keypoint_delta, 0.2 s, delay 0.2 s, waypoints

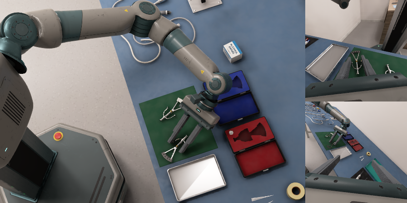R -62 1299 159, 55 54 63, 83 -29 -48, 128. L -77 1512 479, -57 57 -59, -72 0 69, 41. Camera 2335, -10 92 39, 99 11 0

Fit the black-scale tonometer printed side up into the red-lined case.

R500500500500500501500500501 L505474503518495470519488485
